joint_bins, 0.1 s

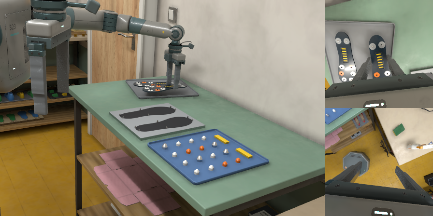R joints 4 125 3 123 -56 78 -152, 393 -454 321, 0 0 -100, 0 -100 0, 128. L joints 77 62 -81 70 -95 86 -140, 633 592 51, 0 0 -100, 54 -84 0, 59. Torso joints 721. Base. Camera 654 -1183 595, -3 93 -36, 100 6 7

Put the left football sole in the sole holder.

128 128 128 128 128 128 128 255 128 127 128 138 127 130 168 97 128 128 128 128
